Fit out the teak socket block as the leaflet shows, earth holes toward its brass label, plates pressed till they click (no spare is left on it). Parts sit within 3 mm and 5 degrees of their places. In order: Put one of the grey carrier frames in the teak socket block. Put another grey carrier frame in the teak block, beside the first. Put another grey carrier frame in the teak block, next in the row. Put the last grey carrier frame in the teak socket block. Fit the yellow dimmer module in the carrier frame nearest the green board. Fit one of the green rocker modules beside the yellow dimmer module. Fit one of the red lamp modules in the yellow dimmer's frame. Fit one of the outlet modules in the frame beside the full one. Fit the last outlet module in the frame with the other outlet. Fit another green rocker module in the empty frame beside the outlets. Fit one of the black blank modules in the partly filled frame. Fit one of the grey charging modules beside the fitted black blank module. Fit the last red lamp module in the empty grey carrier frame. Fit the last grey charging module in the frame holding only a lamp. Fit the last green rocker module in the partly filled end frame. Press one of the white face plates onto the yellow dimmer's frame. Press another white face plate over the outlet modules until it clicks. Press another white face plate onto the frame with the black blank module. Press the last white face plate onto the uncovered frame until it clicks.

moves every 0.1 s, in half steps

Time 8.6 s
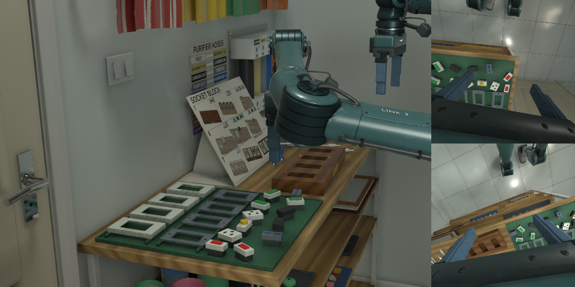C515 R600564603499600501447500415110e669523630 L533586544500600501448501415110e531550471

hold
B502499504
B509497516
B518495531
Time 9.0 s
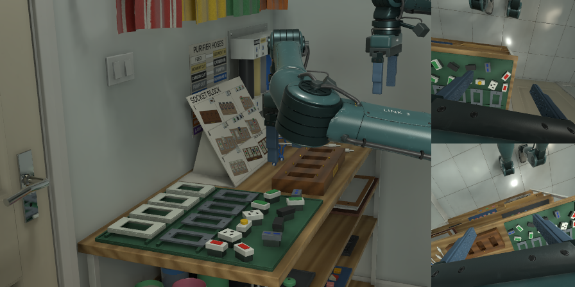C515 R596564603499600501450500413110e665523632 L530586542500600501451501413110e531550469

B526492546
B532491557
B537490565
B539489569
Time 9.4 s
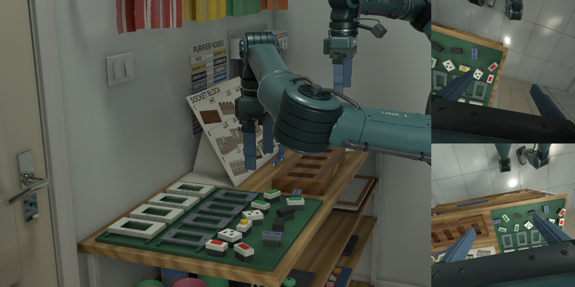C515 R573564603499600501464500407110e635523643 L518586533500600501465501406110e529550461

B539489569
B537490567
B533491560
B527492548
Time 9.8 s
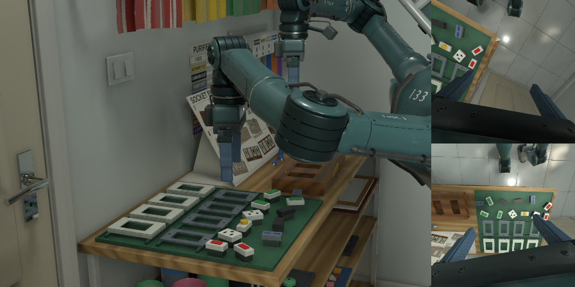C515 R541564597499600501485500401110e597523649 L502586517500600501486501401110e530550450

B520494536
B511497520
hold
hold
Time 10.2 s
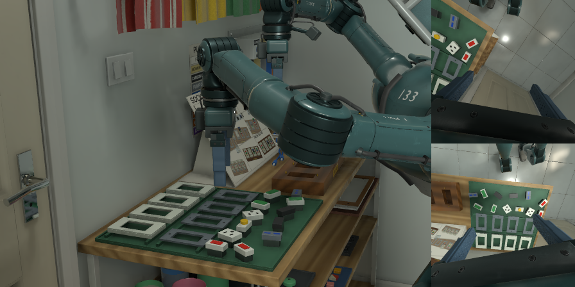C515 R533564595499600500491500400110e582523650 L499586512500600501491501400110e530550446

hold
hold
hold
hold
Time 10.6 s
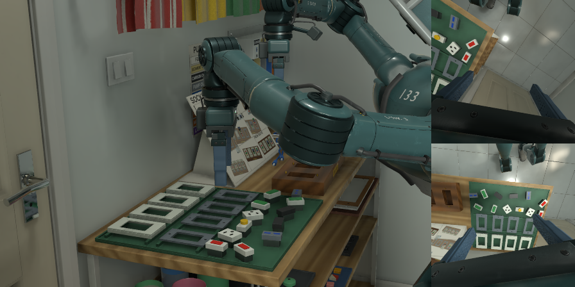C515 R534564595499600500490500400110e583523650 L499586512500600501491501400110e530550446

R494506498500510500466 L500492487e507488490
R486514495500524500500 L497482470e518476476
R477526488500542500500 L495468449e525472466
R468536483500558500500 L494458434e533468459
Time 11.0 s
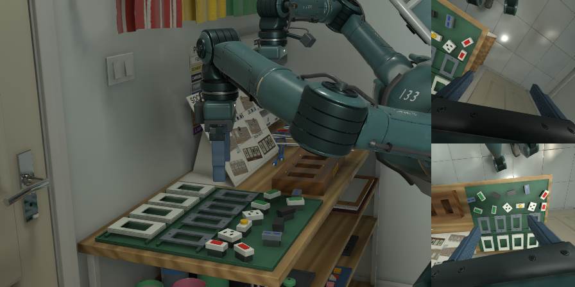C515 R530569593499600500467500406086e581522648 L499581504499600501491501400110e534546442

R461542481500570500500 L494458434e533470462
R457546481500578500500 L494464441e528478469
R454548481500582500500 L495474459e521484478
R455548479500580500500 L498486476e516482489
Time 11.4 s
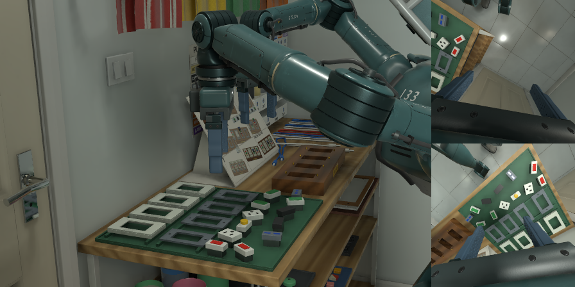C515 R521577590500600501424500435076e574519642 L497574494499600501491501400110e540540434

R455548479499580502500
R455548479499582502500e458512476
R455548479500582500500e456516475 L500500500
R454548481500582500500e455522474
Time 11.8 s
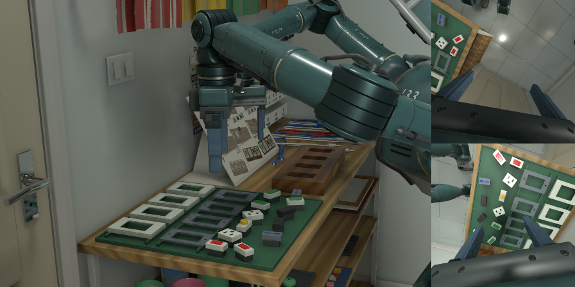C515 R510589584500600500400500499076e565521635 L497574492499600501491500400110e541539434

R455548479502580501500e459520472
R455548479502582501500e457524471
R454548478499582502500e459528472
R454548478499582502500e461526469
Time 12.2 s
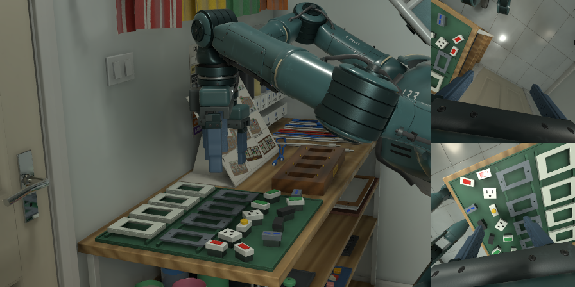C515 R501599580500600500414500551076e555526629 L497574492499600501491501400110e541539434

R455548479500582500500e460534470
R455548479500582500500
R454548481502580501500e465532464
R453548480502582501500e465540464
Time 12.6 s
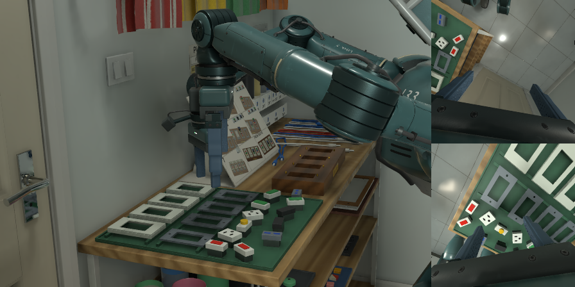C515 R490611576500600500467500594076e546534621 L497574492499600501491500400110e541539434

R455548479500582500500
R455548479500580500500e470540460
R461544481500574503500e472542467
R469544485500566503500
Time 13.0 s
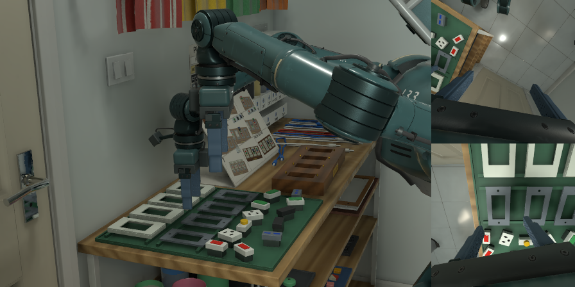C515 R481621571500600500525500597076e540543613 L497574492499600501491501400110e541539434

R478542489500544500500
R485542494500522500500
R492534497500508500500
R496522499
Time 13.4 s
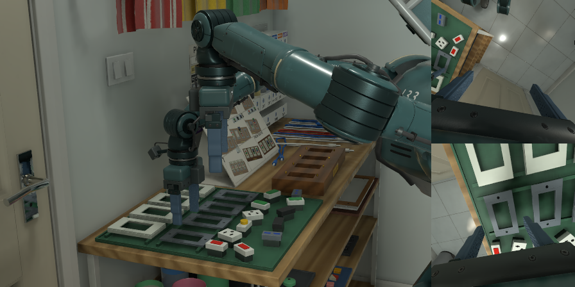C515 R478629570501600500541500591076e537549609 L497574492499600501491500400110e541539434

R498510499
R500504500
hold
hold
R501514498
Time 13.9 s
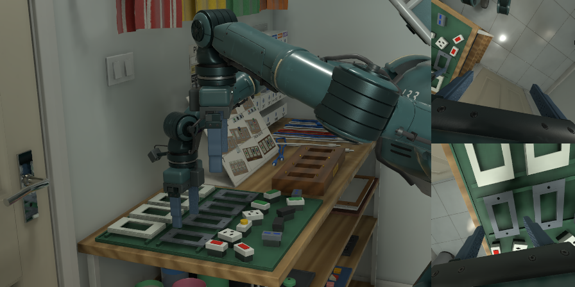C515 R477630570501600500540500591076e536550608 L497574492499600501491501400110e541539434

R503530500499502502500e496520505
R503540500e497532510
R503542500e498530506
R500534500e497522498
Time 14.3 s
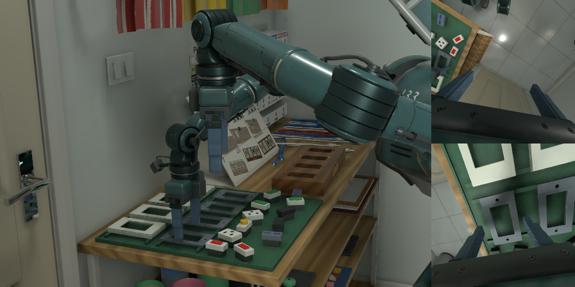C515 R478638570500600499541501591076e536556609 L497574492499600501491501400110e541539434

R500522500502500501500e497516498
R500510500e498506499
hold
R500502500
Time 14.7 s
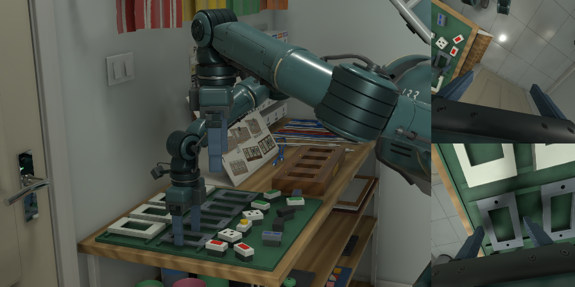C515 R478641570499600500541500591076e535558609 L497573492499600501491501400110e541539434

L500500500
R500500500
hold
R500498500500500500460
R500500500500500500460
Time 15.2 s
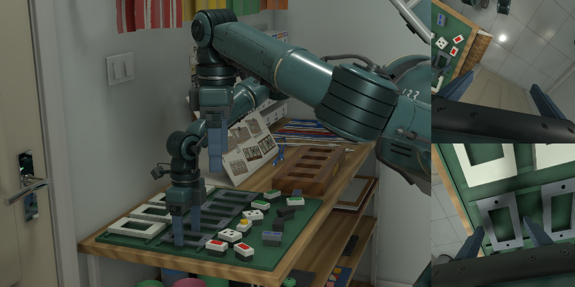C515 R478641570499600500541500591073e535558609 L497573492499600501491501400110e541539434

R500500500500500500460
R500500500500500500460
R500500500500500500490
R500500500500500500490
R500492500500500500490
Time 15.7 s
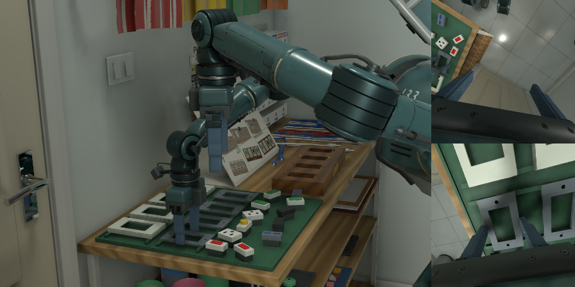C515 R478641570499600500541500591063e535558609 L497573492499600501491501400110e541539434

R500476500
R504452505
R511430516
R531436538
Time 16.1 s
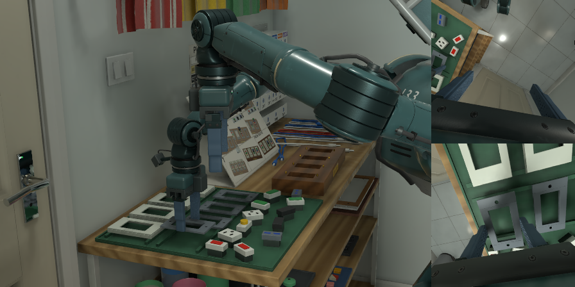C515 R479631572499600500541500591063e537551612 L497573492499600501491501400110e541539434

R559464568
R576488589500498497500
R583498596e565492610
R585500598500498497500
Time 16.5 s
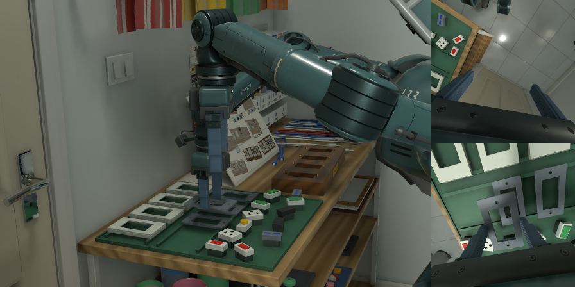C515 R494626589499600500540500592063e549545633 L497574492499600501491501400110e541539434

R583500596e583514604
R583500596e590522597
R581502595501498498500e598536590
R580500597
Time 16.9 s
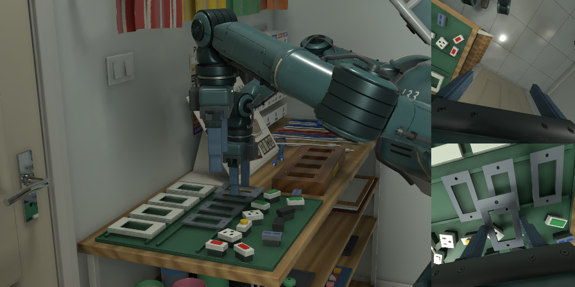C515 R512626610499600500539500592063e569549654 L497573492499600501491501400110e541539434

R582502598498498499500
R583502596498498499500e624546557
R580500597501498498500
R582500598501498498500
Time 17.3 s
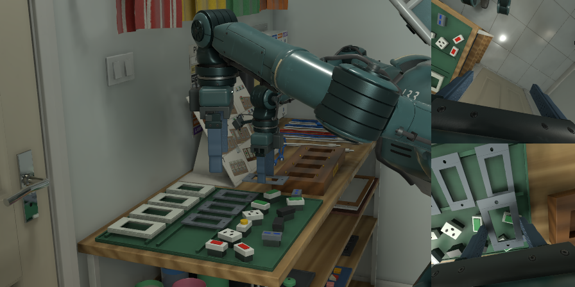C515 R530627631499600499538501592063e596559667 L497574492499600501491501400110e541539434

R580500597501498498500
R579500598501498498500
R577500594
R571502585501498498500
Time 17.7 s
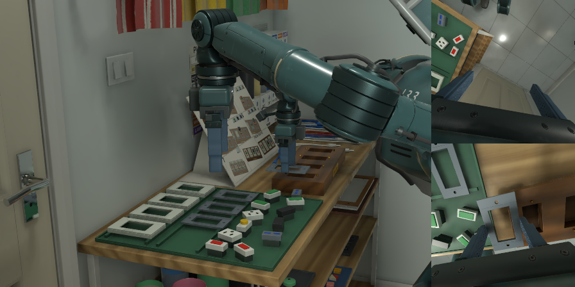C515 R548626652500600499537501593063e622570668 L497573492499600501491501400110e541539434

R558504570
R539508549e540526487
R518512523e518516493
R504512508
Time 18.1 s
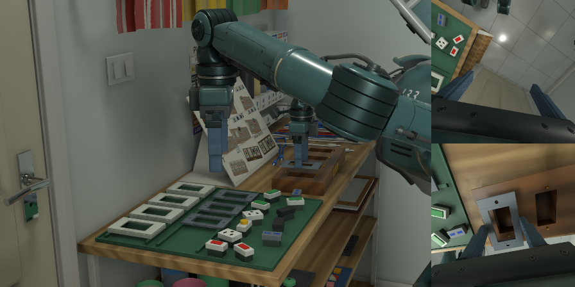C515 R557628662500600499536501593063e632576665 L497573492499600501491501400110e541539434

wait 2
R500500500
hold
R500502500
R500506500502500501500
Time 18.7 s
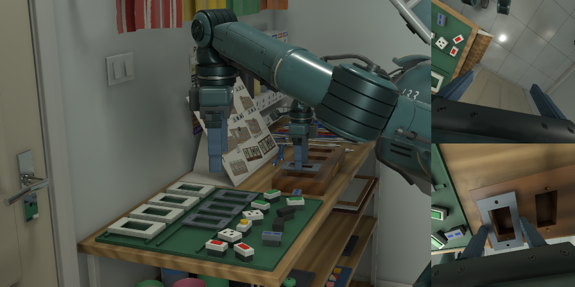C515 R557629663501600500536500593063e632575665 L497573492499600501491501400110e541539434

R502510501
R502510501
R500510500
R500508500
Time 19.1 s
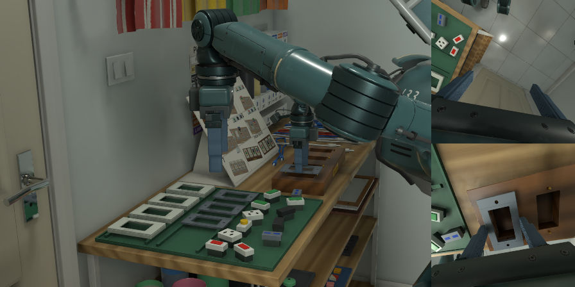C515 R558632663500600500536500593063e632575665 L497573492499600501491501400110e541539434

R502508501500500503500
R502510501
R500510500
R500508500
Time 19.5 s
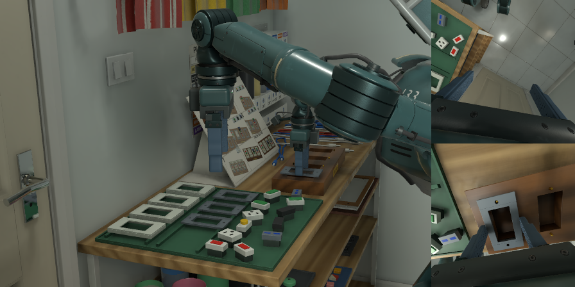C515 R558634663499600500536500593063e633576665 L497573492499600501491501400110e541539434

R500510500
R500510500
R500506500
hold
R500502500
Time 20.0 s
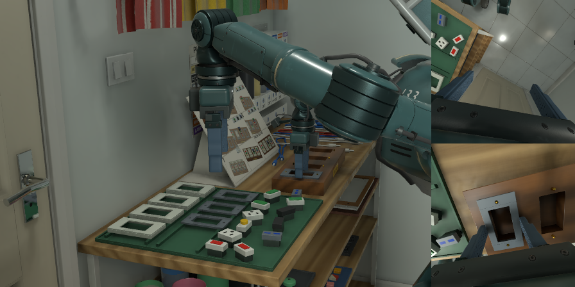C515 R558635663499600500536500593063e633575665 L497573492499600501491501400110e541539434

hold
R500502500500500500500
R500502500500500500513
hold
R500500500
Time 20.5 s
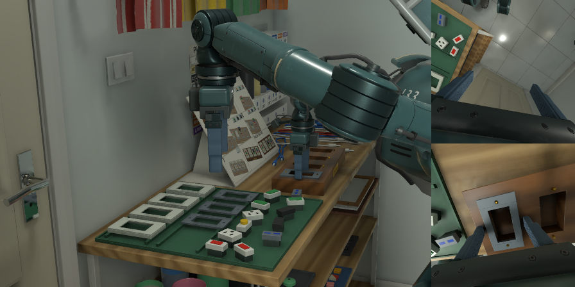C515 R558636663500600500536500593076e633575665 L497573492499600501491501400110e541539434

hold
R500490500
R500476500
R493458492
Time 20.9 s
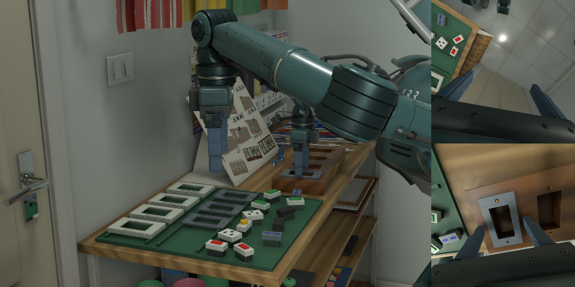C515 R558632663499600500536500593076e633575665 L497573492499600501491501400110e541539434

R480442480
R457450458
R431476432500502500500
R418496416
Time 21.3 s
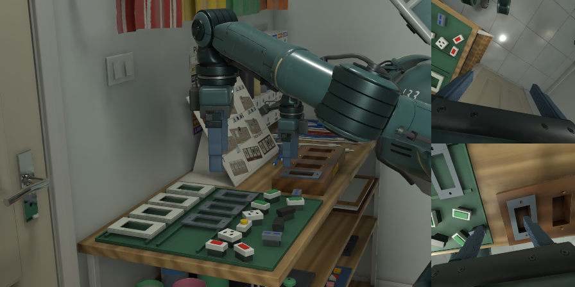C515 R546623651499600501537500593076e622570668 L497573492499600501491500400110e541539434

R414502411498502499500
R412502410498502499500
R412502410500502500500e374446482
R412500410500502500500
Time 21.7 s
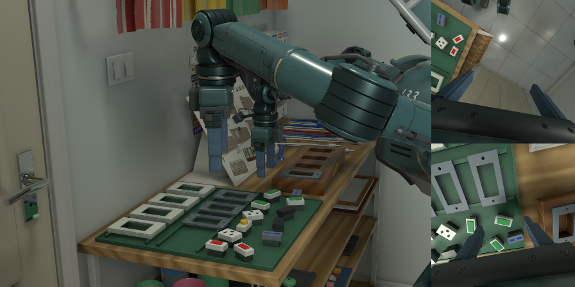C515 R526624632500600501538499592076e595558667 L497574492499600500491500400110e541539434

R411498412499504502500
R412502410
R411502412499502502500
R409500411
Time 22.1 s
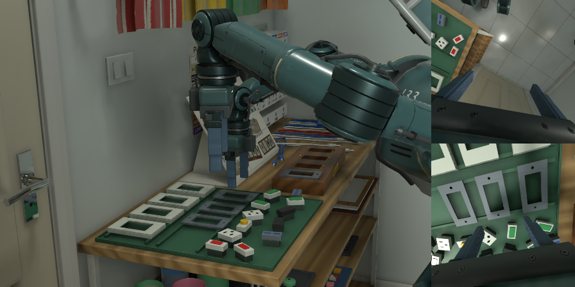C515 R507624612500600500540500592076e570552656 L497573492499600500491500400110e541539434

R411500412499502502500e404490421
R421506422
R438516439
R455528457
